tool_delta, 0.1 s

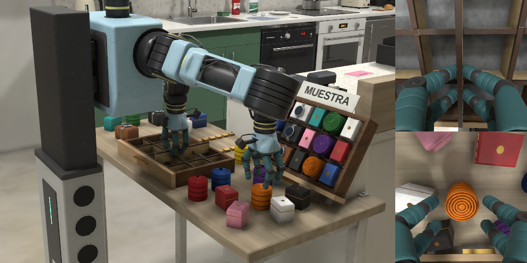R 179 575 1330, 0 100 0, -55 0 83, 55, tips 19 -36 131, 19 35 131, -19 35 131, -19 -35 131. L -67 601 1596, -2 100 3, 54 4 -84, 0, tips 19 6 130, 19 -9 131, -19 -8 131, -19 7 130. Base. Camera 662, 0 32 95, 100 -1 0

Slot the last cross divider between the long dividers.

R500500500500500500501t500500500i500500500m500500500r500500500 L500500507500500500500t500476485i500539470m500539469r500464471 B500500500
